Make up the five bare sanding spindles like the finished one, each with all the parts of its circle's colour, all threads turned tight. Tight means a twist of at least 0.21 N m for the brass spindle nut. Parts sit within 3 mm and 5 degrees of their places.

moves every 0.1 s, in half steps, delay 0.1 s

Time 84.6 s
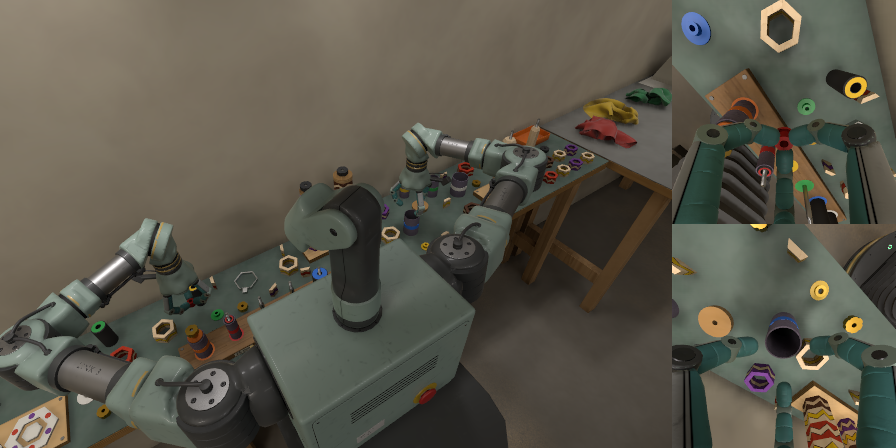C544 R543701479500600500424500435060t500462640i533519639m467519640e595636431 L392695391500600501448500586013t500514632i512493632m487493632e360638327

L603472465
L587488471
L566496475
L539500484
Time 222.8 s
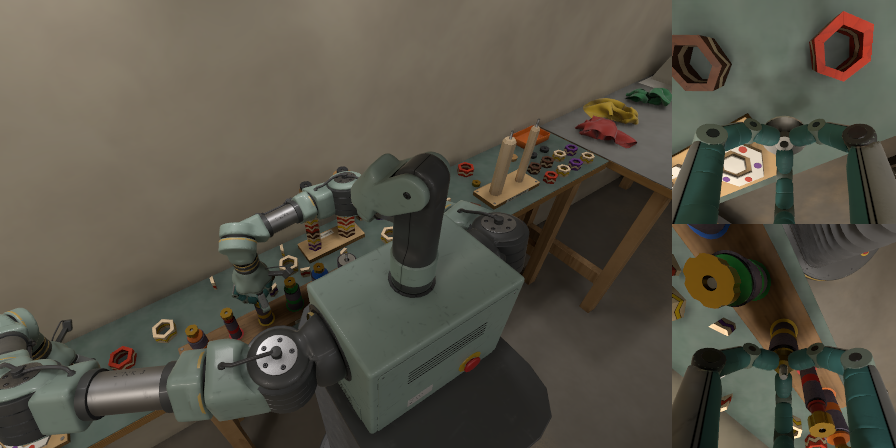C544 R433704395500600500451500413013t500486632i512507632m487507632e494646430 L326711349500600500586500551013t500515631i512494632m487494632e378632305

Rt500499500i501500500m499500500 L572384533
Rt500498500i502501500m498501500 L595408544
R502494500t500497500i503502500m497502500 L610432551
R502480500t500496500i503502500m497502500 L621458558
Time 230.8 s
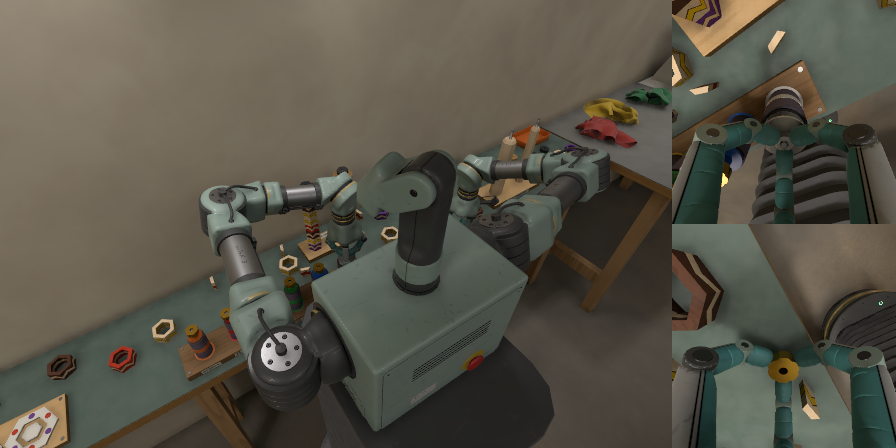C544 R581724473500600500451500413026t500479632i518510632m481510632e631639430 L490702428500600500586500551013t500515632i512494632m488493632e429628396

R462446428t500504497i493497496m507496496 Lt500497499i494503496m506503496
R450464409t500505497i492496495m508495495 Lt500499500i498501499m502501499
R452476409 Lt500501500i501500500m499500500
R460486424 Lt500502500i502499500m498499500
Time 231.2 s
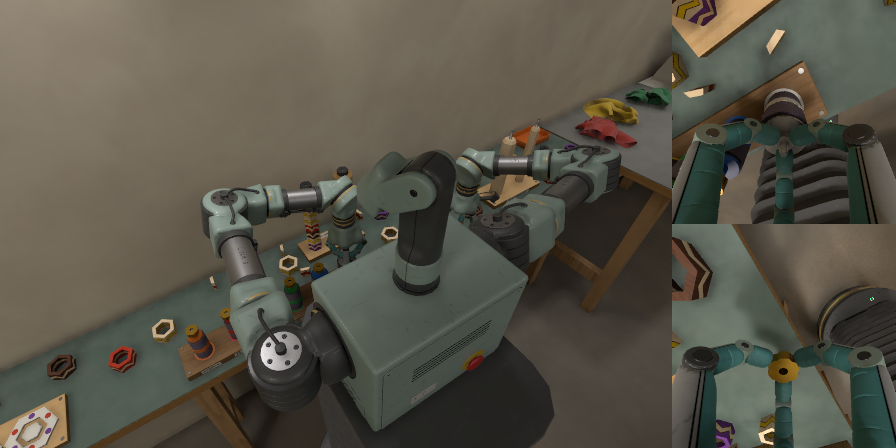C544 R576715464500600501451501413025t500479632i517510632m481510632e633636427 L490704429500600500586500551013t500515632i513494632m488493632e429629397

R468490441 L498496498t500503500i503498500m497498500
R480494464 L500486498t500504500i503498500m497498500
L498472496
L497452492t500511501i510494500m490494500
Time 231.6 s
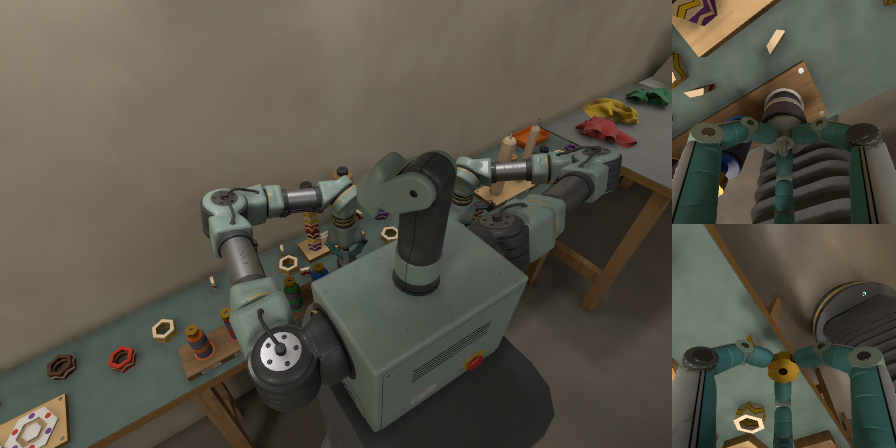C544 R570713453500600501451500413025t500479632i517510632m481509632e633636427 L490704429500600500586500551020t500519632i516492632m485492632e429629397

L493440487500504500500t500514504i516490507m484490507
L481442472500508500500t500516509i517489510m483490510
L469454457500514500500t500512509
L465470451500514500500
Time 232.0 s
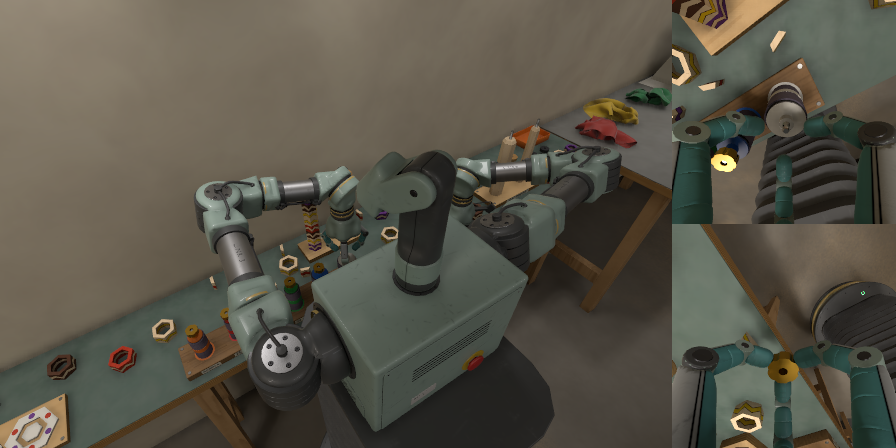C544 R570713453500600500451500413025t500479632i517510632m481509632e633636427 L489696427500600500587500550052t500533637i530483639m470483638e427623395

L469480457500512500500t500503502
L481488472500508500500t500502501
R500496498i493495496 Lt500501500
hold
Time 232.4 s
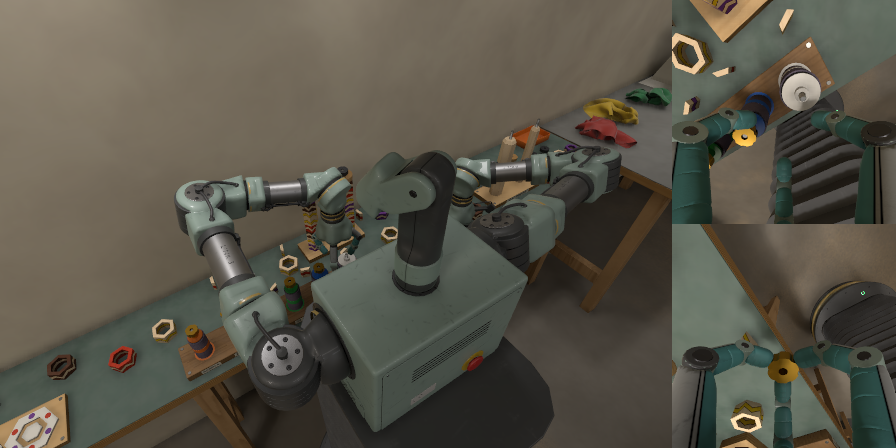C544 R570713453500600500451500413025t500479632i517510632m481509632e633636427 L483692420500600500590500543065t500540643i535480642m465480642e421619391

hold
hold
hold
B500499500
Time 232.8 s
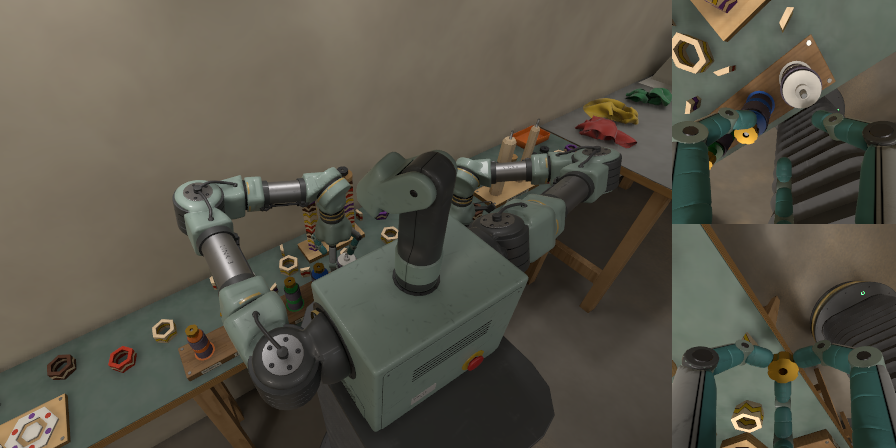C544 R570713453500600500451500413025t500479632i517509632m481509632e633636427 L483692420500600500590500543065t500541643i535480642m465480642e421619391

B500494500
B500488500
B500481500
B500475500
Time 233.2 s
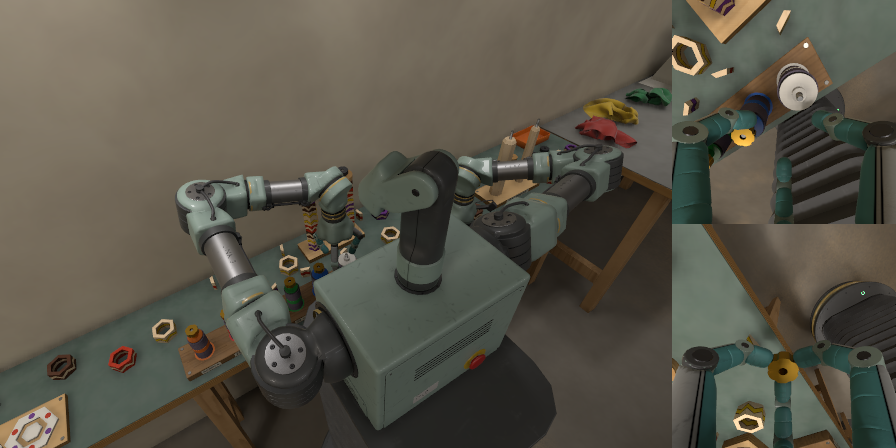C544 R572713454500600500451500413025t500479632i517509632m481509632e635636428 L485692421500600500590500543065t500541643i535480642m465480642e423619392

B500469500
B500463500
B500458500
B500453501
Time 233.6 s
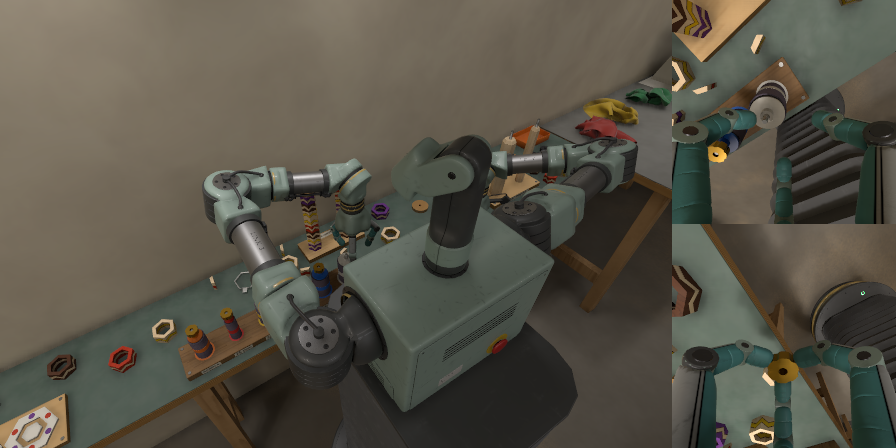C544 R584713461500600500451500413025t500479632i517509632m481509632e646636434 L497692428500600500590500543065t500541643i535480642m465480642e433619398

B500449501
B500445500
B500441500
B500438500
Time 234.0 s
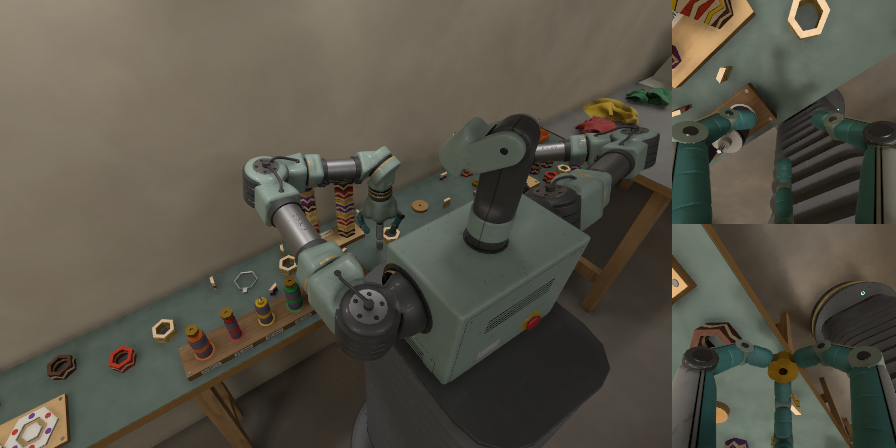C544 R603713472500600500451500413025t500479632i517509632m481509632e664636445 L516692440500600500590500543065t500541643i535480642m465480642e451619409

B500436500
B500435500
B500434501
B500434501
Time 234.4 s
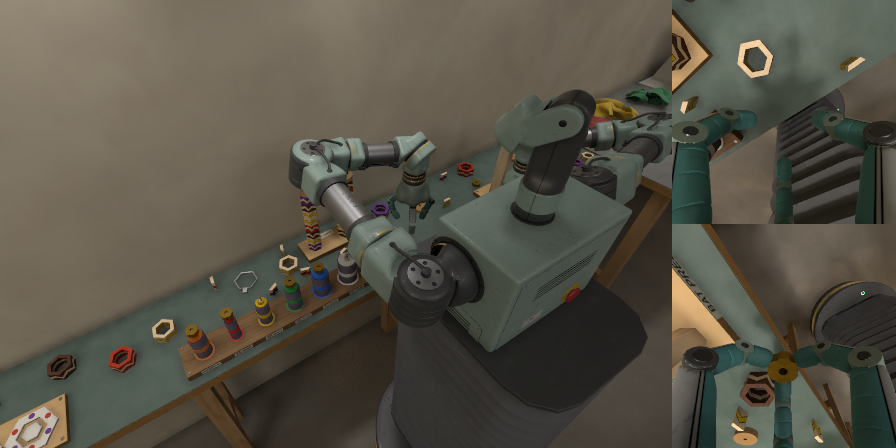C544 R626713486500600500452500413025t500479632i517509632m481509632e687636459 L539692454500600500590500543065t500541643i535480642m465480642e474619423

Ri494495496 B500435500
B501436500
B501437500
B500439500
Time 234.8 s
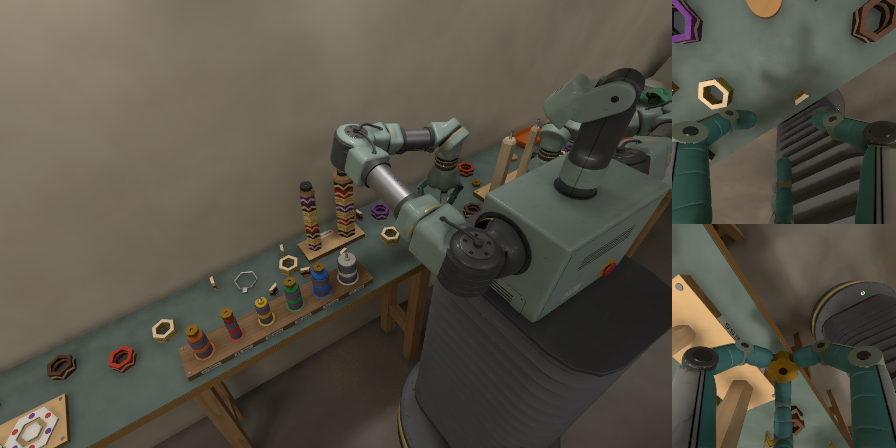C544 R649713501500600500452500412025t500479632i518509632m482509632e710636473 L562692467500600500590500543065t500541643i535480642m465480642e497619436

B500442500
B500446501
B500450501
B500455500
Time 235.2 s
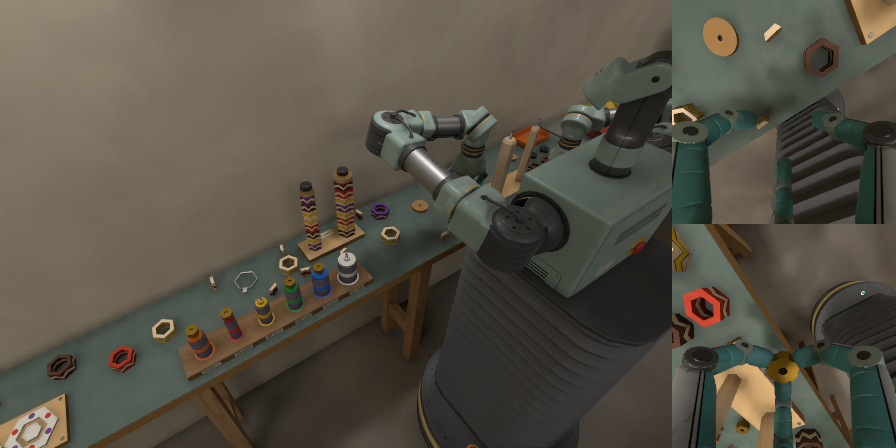C544 R670713513500600500452500412025t500479632i518509632m482509632e731636486 L583692480499600500590501543065t500541643i535480642m465480642e518619449

B500460500
B500465500
B500471500
B500477500
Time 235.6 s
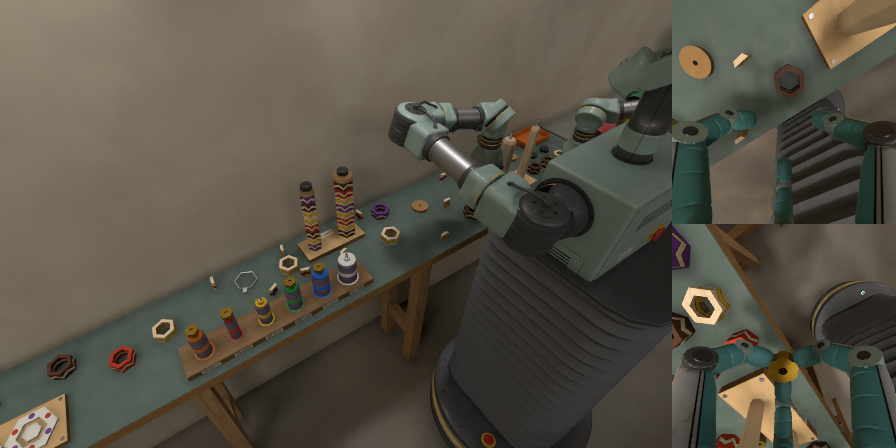C544 R684713521500600500452500412025t500479632i518509632m482509632e745636495 L597692488500600500590500543065t500541643i535480642m465480642e533619458

B500483500
B500490500
hold
hold
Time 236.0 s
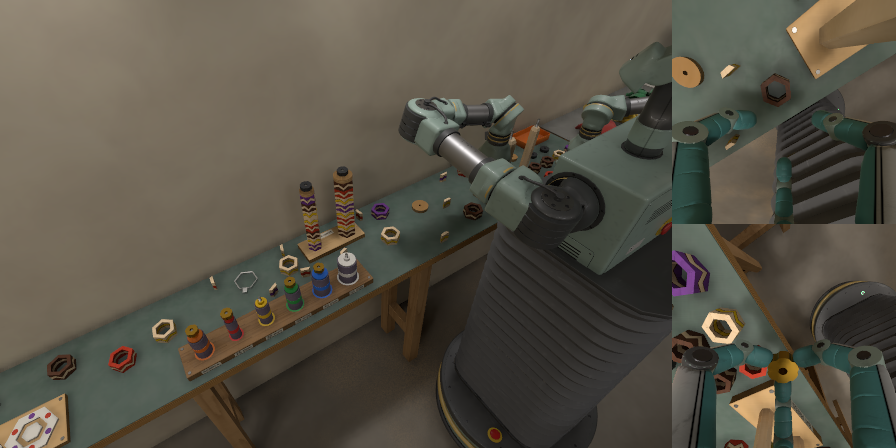C544 R689713525500600500452500412025t500479632i518509632m482509632e752636499 L602692492499600500590501543065t500541643i535480642m465480642e539619462

L498494496
L500480498
L502462504
L499436512
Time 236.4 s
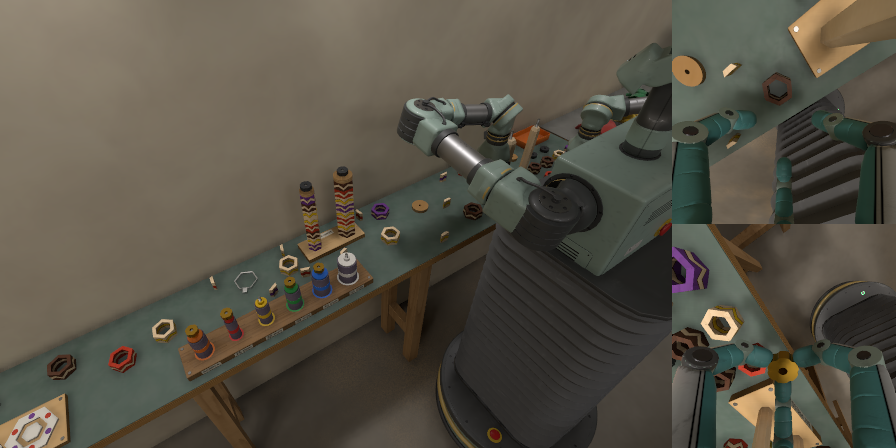C544 R688713524500600500452500412025t500479632i518509632m482509632e752636499 L601690491500600500590500543065t500541643i535480642m465480642e539619462

L494416523500502500500
L483404546500504500500
L478404573500508500500
L474420599500516500500
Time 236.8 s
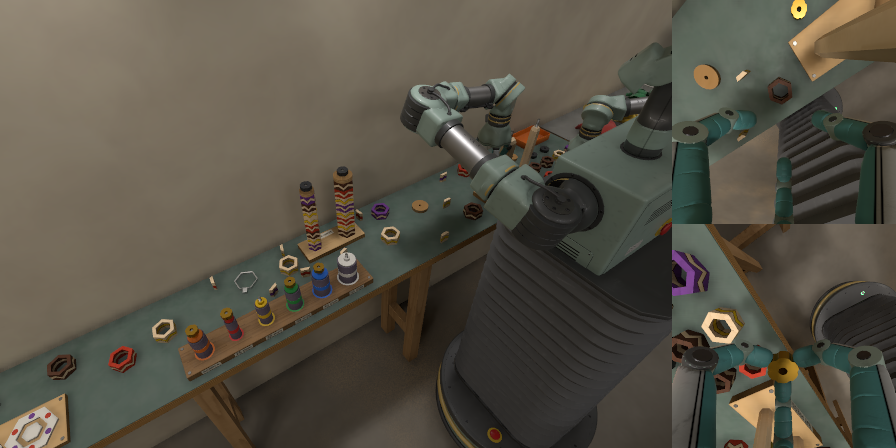C544 R689713524500600500452500412025t500479632i518509632m482509632e752636499 L600677497500600500591500542065t500541643i535480642m465480642e540610460

L478442615500528500500
L487482620500538500500
L496520615502544500500
L510564595502538500500
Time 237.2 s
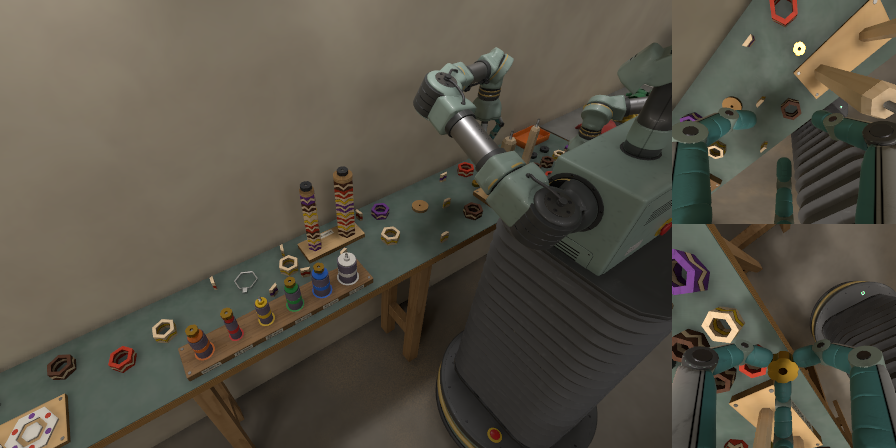C544 R689713524500600500452500412025t500479632i518509632m482509632e752636499 L597669516500600499596500527065t500541643i535480642m465480642e549603463

L522598572502530500500
Rm508494495 L531620549502520500500
L534626535502512500500
L535620524502508500500
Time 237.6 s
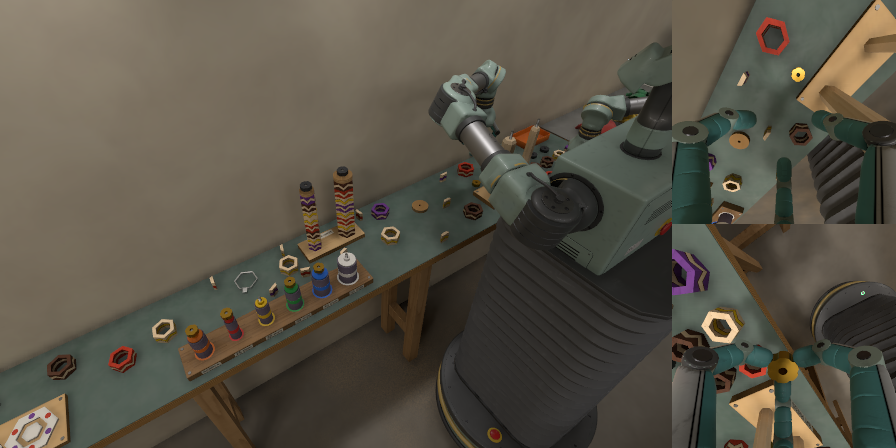C544 R689713524500600500452500412025t500479632i518509632m482509632e752636499 L601685529500600499600500510065t500541643i535480642m465480642e560614471

L532610519
L528590513502504500500
L519568508
L510538503502502500500
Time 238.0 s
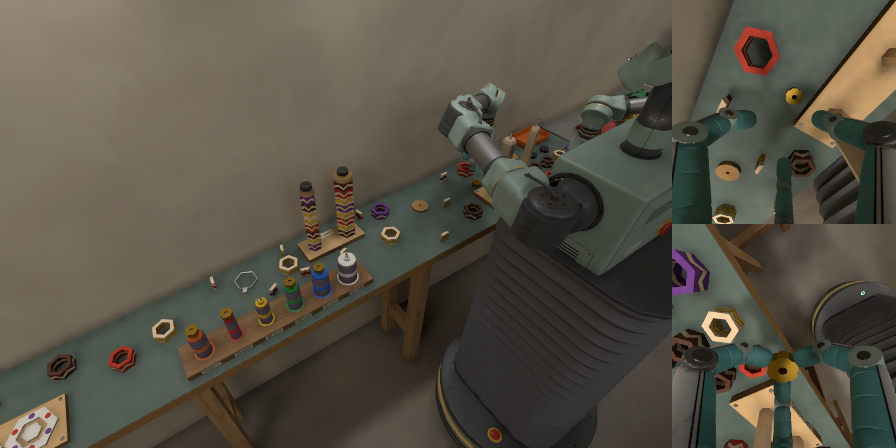C544 R689713524500600500452500412025t500479632i518509632m482508631e752636499 L606704533500600499600500507065t500541643i535480642m465480642e568628475

hold
hold
L500498496
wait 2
L500510498t500502501i502499502m498499502
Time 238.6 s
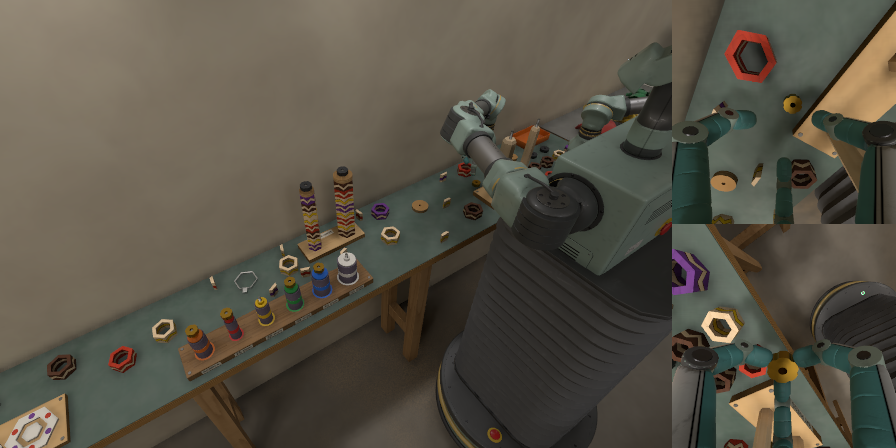C544 R689713524500600500452500412025t500479632i518509632m482508631e752636499 L607707534500600500600500506065t500541643i535480642m465480642e570632475

L500524498
L500544498t500501501m499499502
L500556498i500500501
L500566496
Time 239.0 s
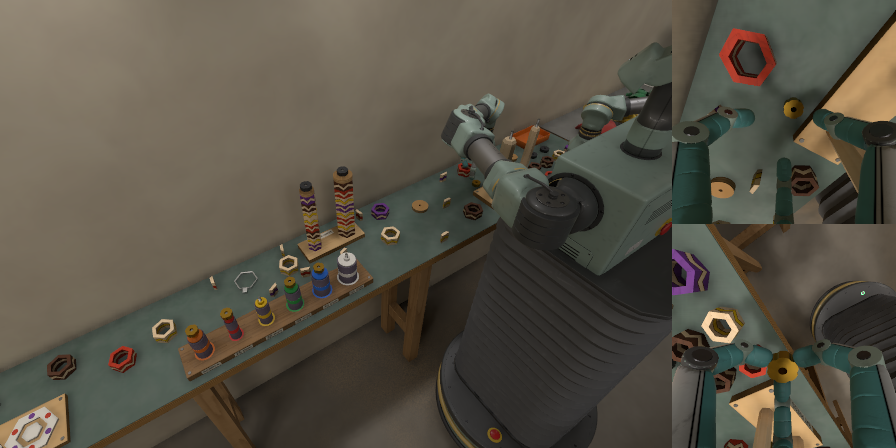C544 R689713524500600500452500412025t500479632i518509632m482508631e752636499 L607712534500600500600500506069t500542644i537479644m463479644e571634475

L500566496
L500556496
L500542496
L500524496
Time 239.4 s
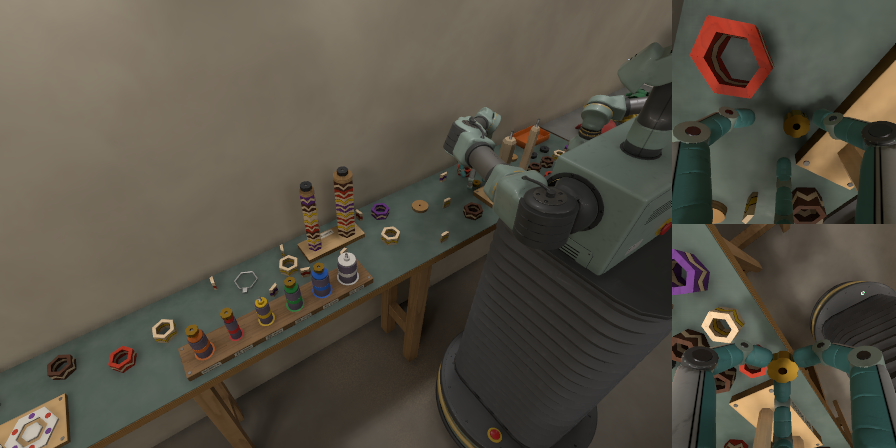C544 R689713524500600500452500412025t500479632i518509632m482508631e752636499 L607723534500600500600500506069t500542644i537479645m464479645e573642475

L500510496502500502500
hold
Lt500499500i499500500m501501500
Lt500496499i494503499m505503499
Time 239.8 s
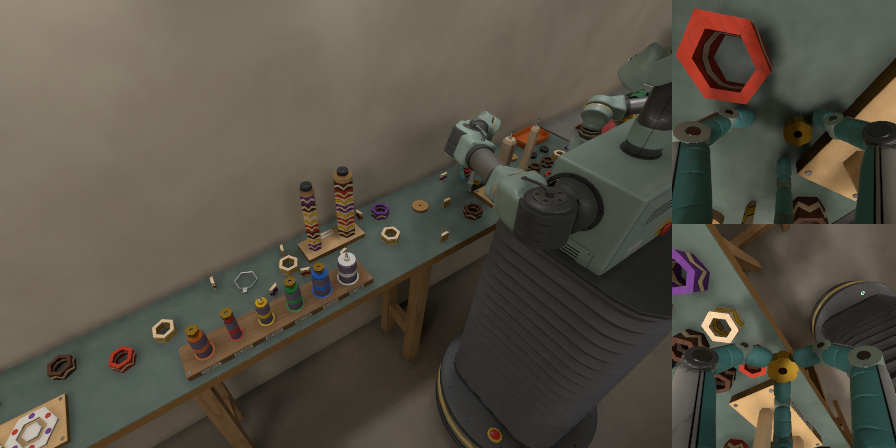C544 R689713524500600500452500412025t500479632i518509632m482508631e752636499 L607726534499600500600501506069t500542644i537479645m464479645e574645475

L498498496t500497497i497502496m502502496
L498500496t500498499i497502499m503502499
L498502496t500500498i500500497m500500497
L500502496t500499499i500500499m501500500
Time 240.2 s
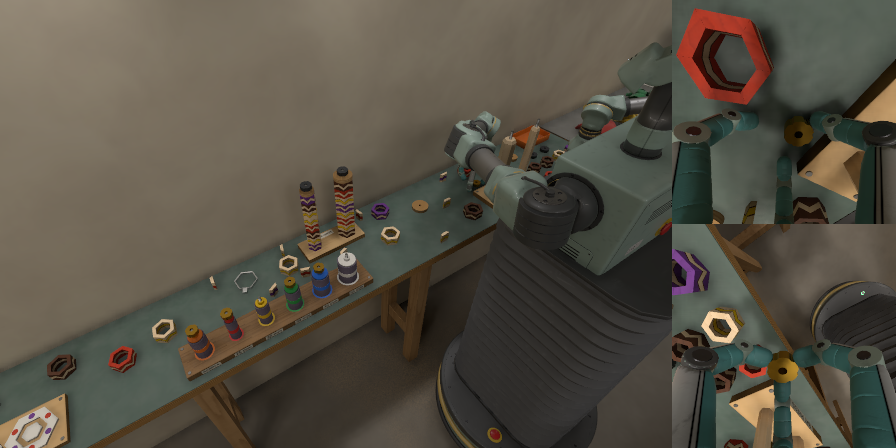C544 R689713524500600500452500412025t500479632i518509632m482508631e752636499 L607726534499600500600501506061t500539642i533481642m467481642e574645475

L500502496t500496498i496502499m504502499
L500502496t500498496i499501496m501501496
L500502496t500498499i499501499m501500499
L500502496t500497499i496502498m504502498
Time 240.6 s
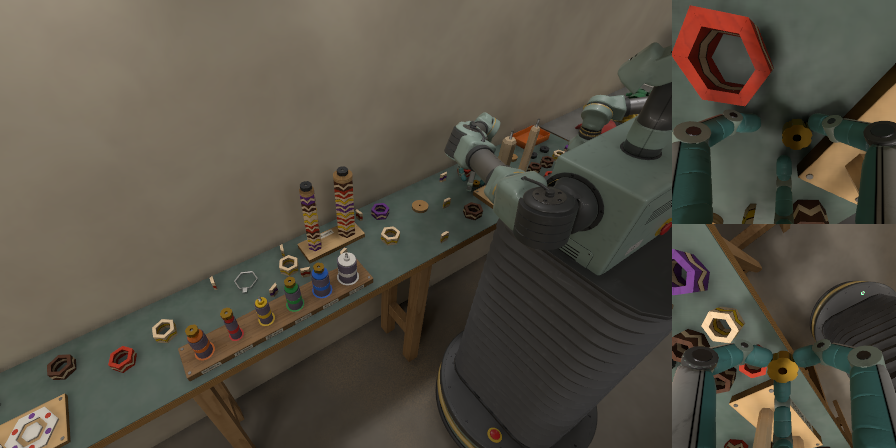C544 R689713524500600500452500412025t500479632i518509632m482508631e752636499 L607727534499600500600501506055t500536639i530483639m470483639e574645475

Rt500506497i494495497m508496496 L500502496t500495499i494503498m506503498
L500502496t500493498i491505497m509505497
L500504496t500494497i493504496m507504496
Lt500496497i495503497m505503497
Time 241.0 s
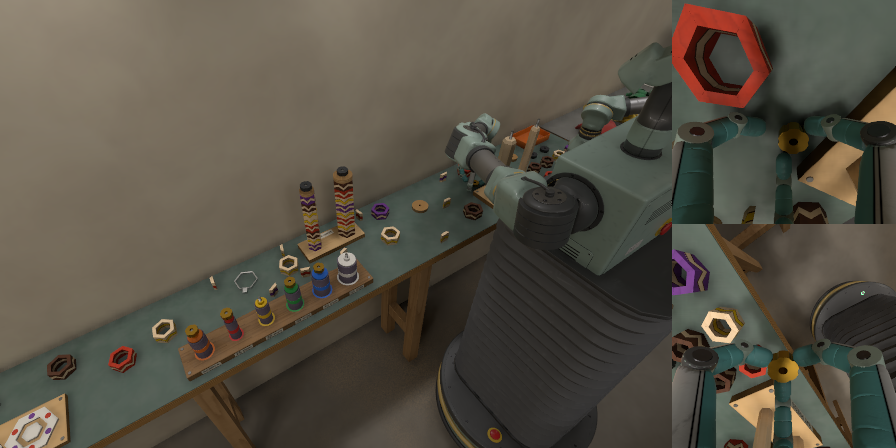C544 R689713524500600500452500412025t500479632i518508632m482509632e752636499 L607728534499600500600501506041t500530638i524486637m476486637e575646475

Lt500505499i505497496m495497496
Lt500505497i507496498m493496498
Lt500502497i505497499m495497499
Lm498499499
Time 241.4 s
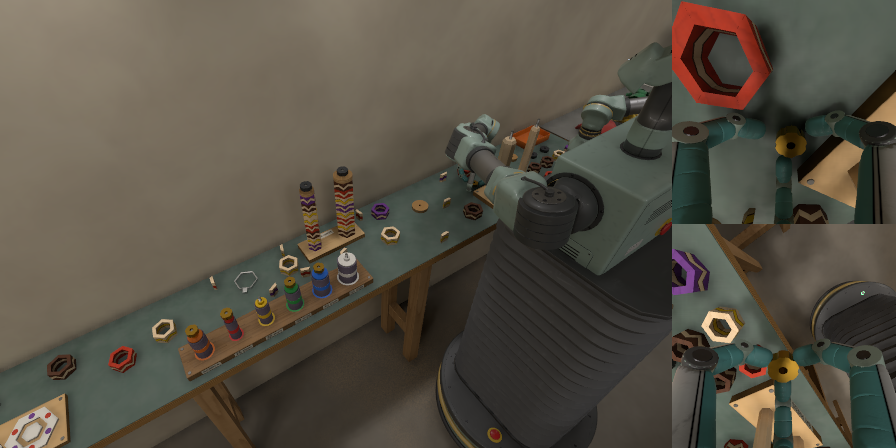C544 R689713524500600500452500412025t500479632i518508632m482509632e752636499 L607729534499600500600501506046t500533634i526485633m474485633e575646475

Lt500496499i495503499m505503499
Lt500496500
hold
Lt500495500i496503500m504503500
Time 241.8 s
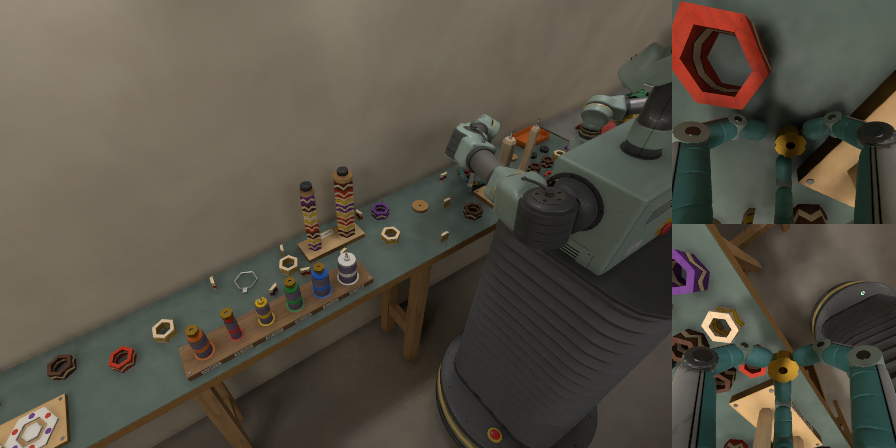C544 R689713524500600500452500412025t500479632i518508632m482509632e752636499 L607728534499600500600501506039t500529633i523487632m477487632e575646475

Lt500494500i496502500m504502500
Li496502500m504502500
L498498496t500496500i496502500m504502500
Lt500502499i496502500m499500500
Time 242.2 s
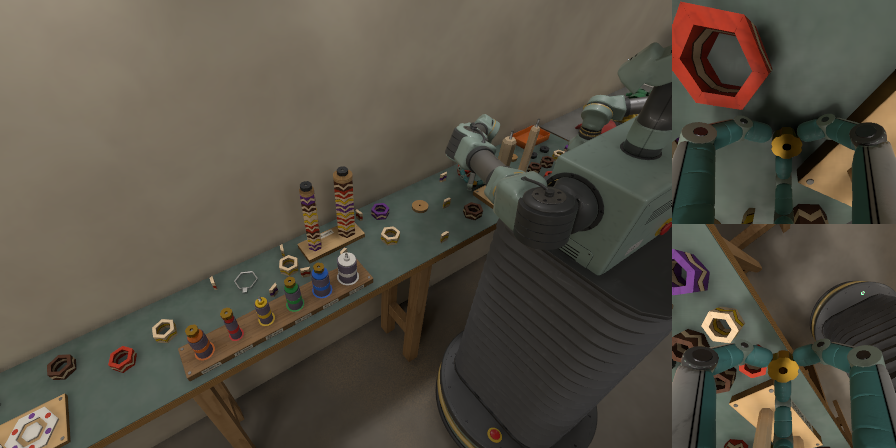C544 R689713524500600500452500412025t500479632i518508632m482509632e752636499 L607728534499600500600501506029t500523633i519489632m481489633e575646475

Li496502500m499500500
Li496503500
Lt500497500i499501499m503502499
Ri493496495 Lt500495499i497502497m506503497
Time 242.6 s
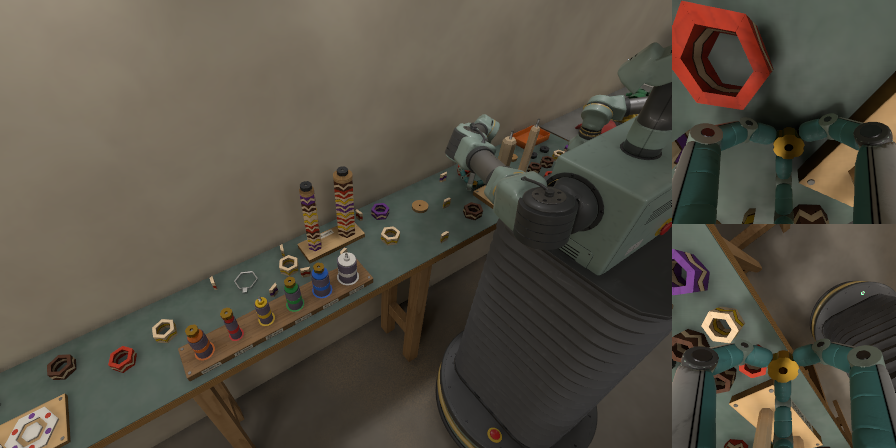C544 R689713524500600500452500412025t500479632i518508632m482509632e752636499 L607729534499600500600501506028t500525632i515492633m480488633e575647475

Lt500494498i496502496m506504496
Li495503497m506504497
hold
Lm506504497
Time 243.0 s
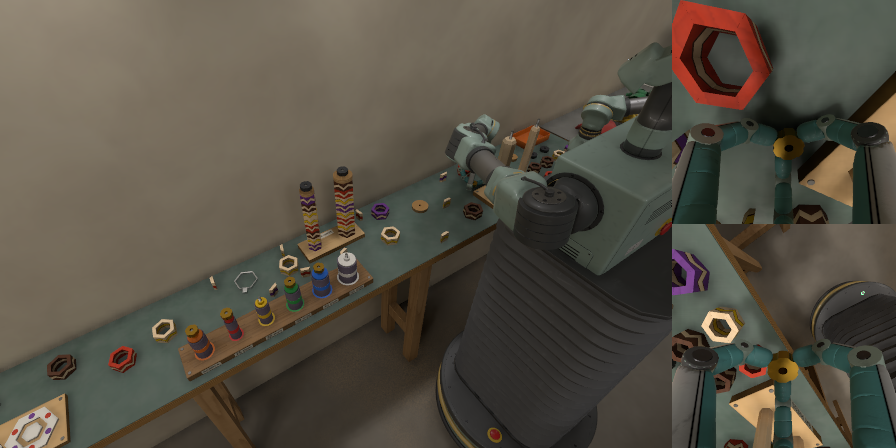C544 R689713524500600500452500412025t500479632i518508632m482509632e752636499 L607729534499600500600501506024t500523632i514492631m482489632e575647475

Lt500495497
Lm506505496
hold
R500486496 L500486496i495503497
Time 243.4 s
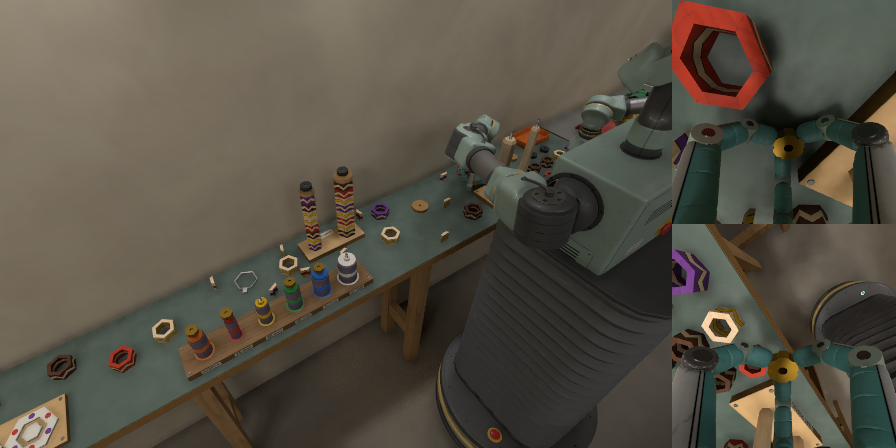C544 R689713524500600500452500412025t500479632i518508632m482509632e752636499 L607729534499600500600501506024t500523632i514492631m483489632e575647475

R500470496 L500470496t500495497
R498444496500498500500 L495446492500496500500
R495420494500496500500 L489426487500488500500t500494497i494503497m507506496
R491396493500490500500 L471422469500470500500i494503496m507506495e439456492
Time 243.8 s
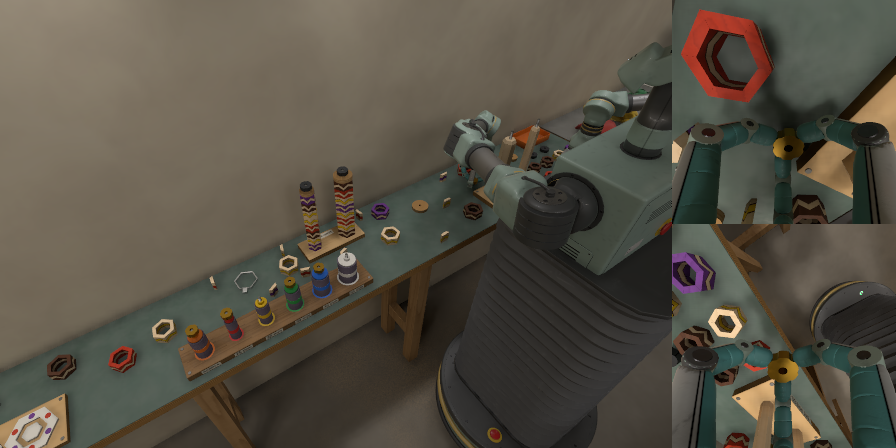C544 R689708524500600500452500412025t500479632i518508632m482509632e753635498 L607724534499600500600501507024t500523632i514492631m483489632e574644475

R485378492500484500500i493497497m507494495 L444434446500442500500m508506495e405460480
R474370487500474500500 L422452426500420500500
R462366482500464500500 L409464417500406498500
R449376475500448500500 L408472413500402498500
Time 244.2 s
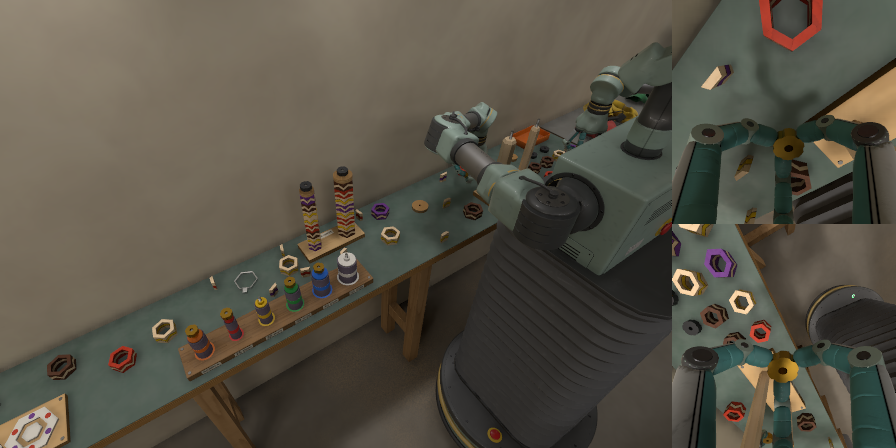C544 R686688523499600501462500408025t500479632i517509632m481508632e752633499 L598713525499600501592501540024t500523632i514492631m483489632e559636472

R434386469500432500500 L408476413500402500500
R422408464500416500500 L408476413498402500500
R413432461500408498500i494495496m508496495 L408478413498402500500
R409456459500404498500 L408478413498402500500
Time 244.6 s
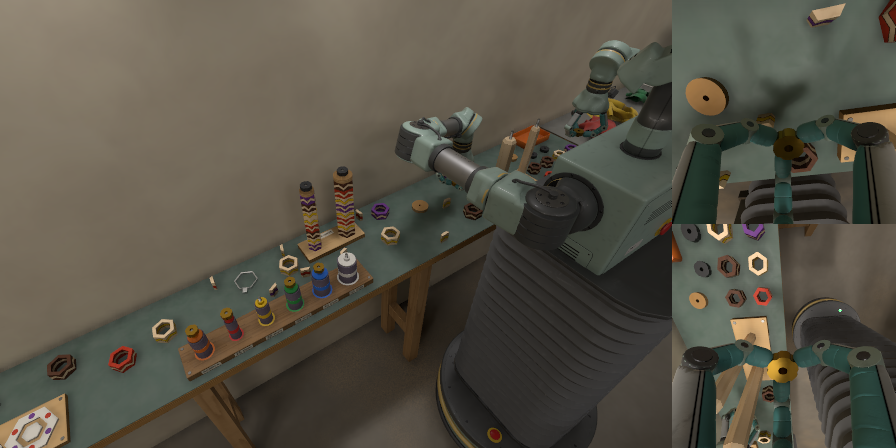C544 R675670518499600501501501400025t500479632i517509632m481508632e744629508 L582709511499600500555500583024t500523632i514492631m483489632e538633462

R407476458500404500500e406472564 L408478413500402500500
R409488457498402500500e404478559 L408478413500402500500
R409494457498402500500e401482555 L408478413500402500500
R409496457498402500500e397484551 L410478413498402500500
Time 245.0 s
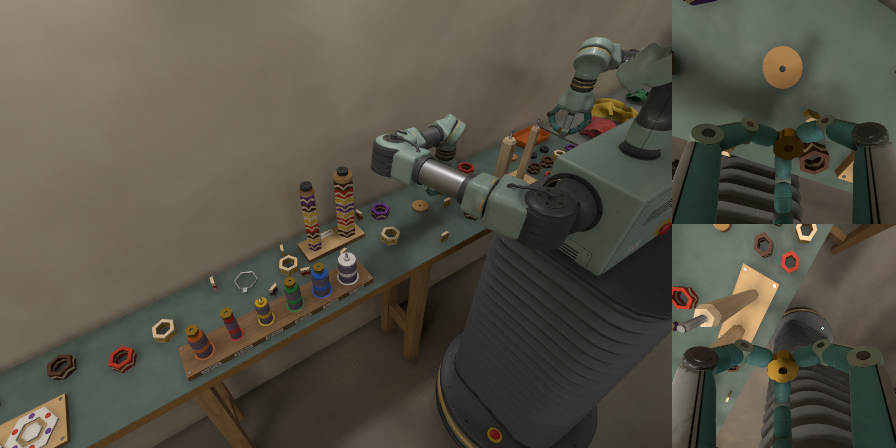C544 R659666512500600500555500417025t500479632i518509632m482508632e728625519 L566706497500600500501500600024t500523632i514492631m483489632e521633448

R409498457500404502500 L408478413498402500500
R409498457500404502500 L408480413498402500500
R407498458500404502500 L408478413500402500500
R407496458500402500500 L408478413500402500500t500493496i495503497
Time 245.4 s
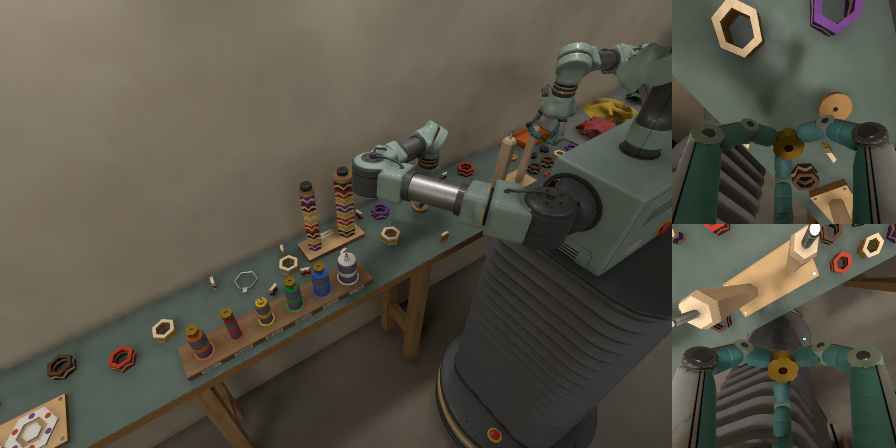C544 R643666505500600500592500460025t500479632i518509632m482508632e710622528 L550703483500600500446500584024t500523632i514492631m483489632e508634430

R409496457500402500500 L409478415500404500500
R409496457500402500500 L409478415498404500500
R409498459498404502500 L411478415498404500500
R409498459498404502500 L411478415498402500500
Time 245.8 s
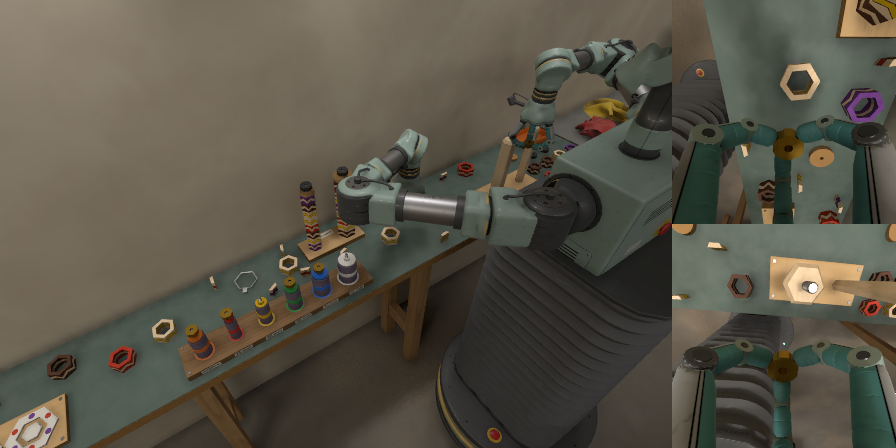C544 R628666498501600500599499517025t500479632i518509632m482508632e690618531 L535700468501600500409501542024t500523632i514492631m483489632e500635410

R411500459498404502500 L411478415500402500500
R409502457500402502500 L411478415500402502500
R405506456500402502500 L411478415500404502500
R401510454500402502500 L411478415498404500500
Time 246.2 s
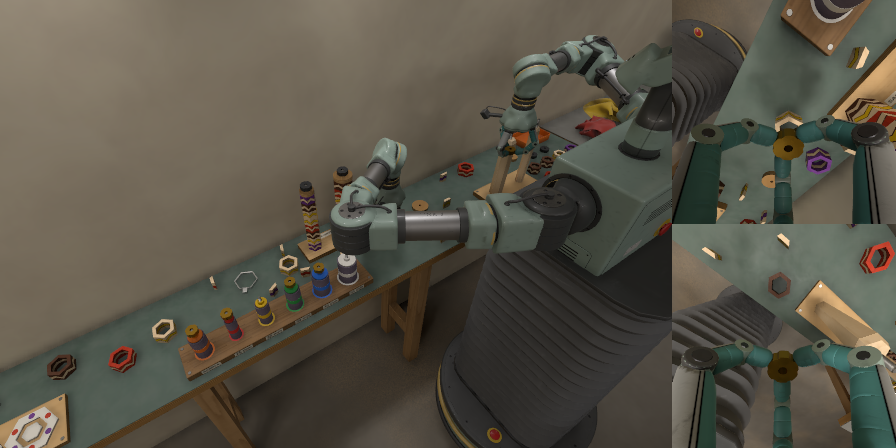C544 R612666492501600499574500567025t500479632i518509632m482508632e672614531 L519696454501600500401501485024t500523632i514492631m483489632e497635389

R399516454500404500500 L411476417498404500500
R394522453500404502500 L413478419498406500500
R390532451500404502500e385510460 L419478422500410502500
R388540450498406502500 L428482429500420502500
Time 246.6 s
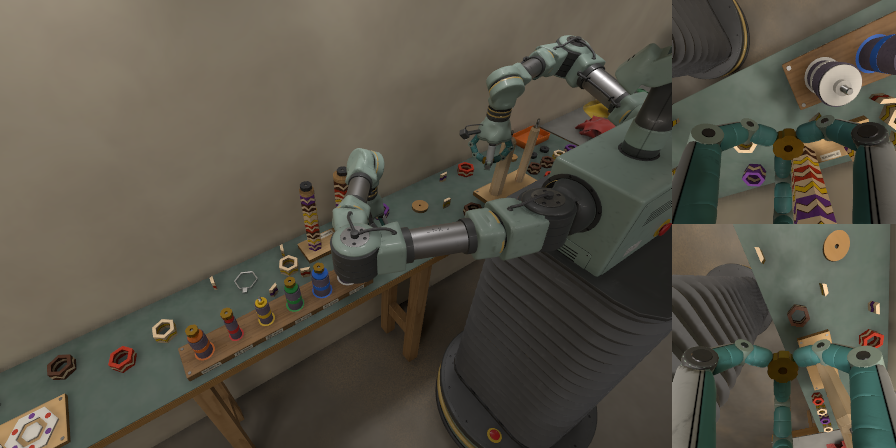C544 R593669484501600500526500597025t500479632i518509632m482508632e652611526 L503693440501600500424501435024t500523632i514492631m483489632e498634371

R388548450498412502500 L444484444500434500500
R390554449500418502500 L462488462500456500500i495503498
R392558451500424502500 L482490480500476500500
R396560453500430502500
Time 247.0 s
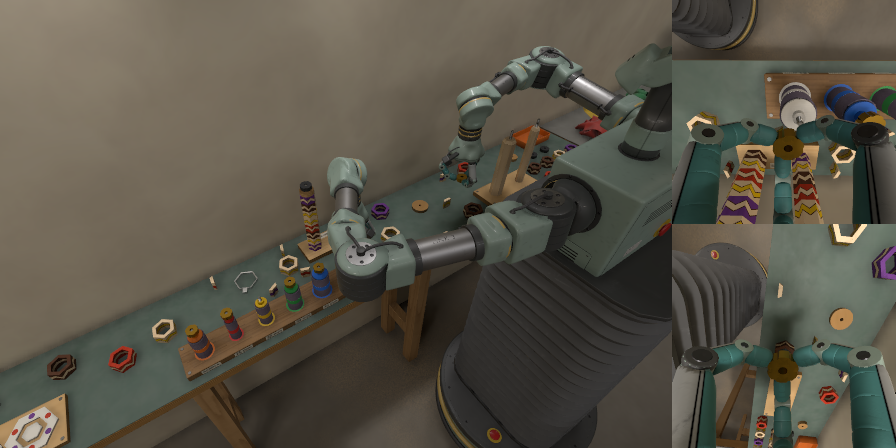C544 R574678475501600500475500597025t500479632i518509632m482508632e633614517 L493691431501600501453501412024t500522632i514492632m483489632e500633361

R405558456500436502500
R418550463500446502500
R437538471500458502500
R458524480500472502500i494495495m508497496
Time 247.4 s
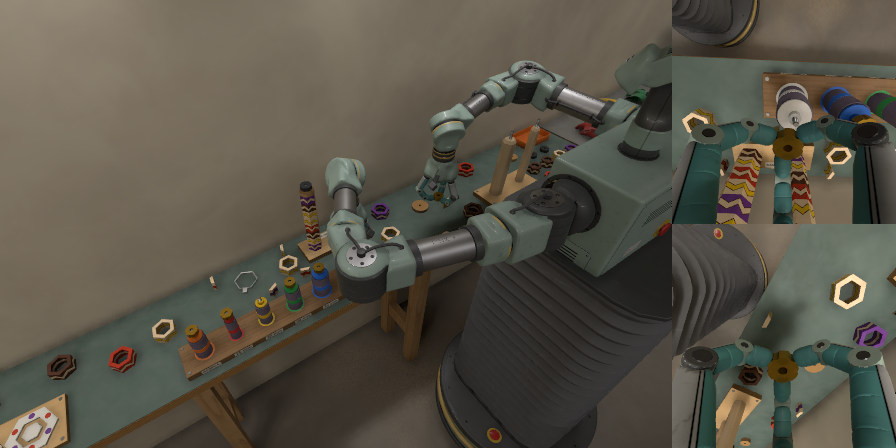C544 R557688468501600500442501581025t500479632i518509632m482508632e618619506 L493691430501600501455501411024t500522631i514492632m483488632e500633360

R479512488500484502500
hold
hold
hold
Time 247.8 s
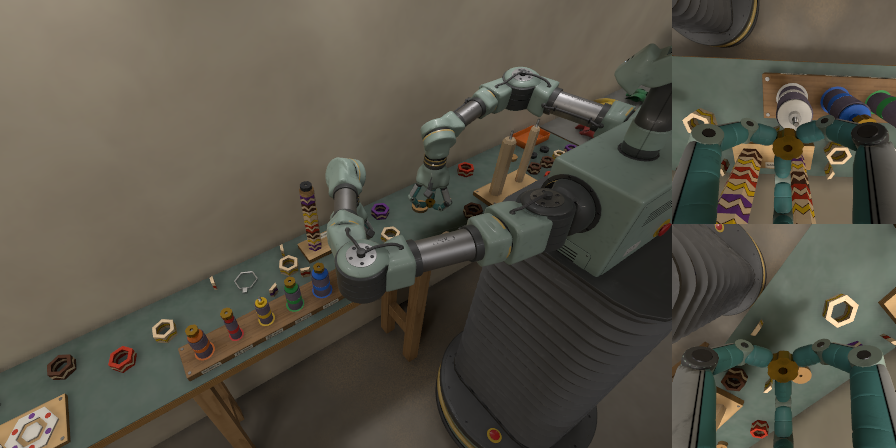C544 R553691466501600500434500575025t500479632i518508632m482509632e613621501 L493691430501600501455501411024t500522631i514492632m483488632e500633360

R504496500
hold
hold
R506496501i493496496m507495496
R508496503 L506496501
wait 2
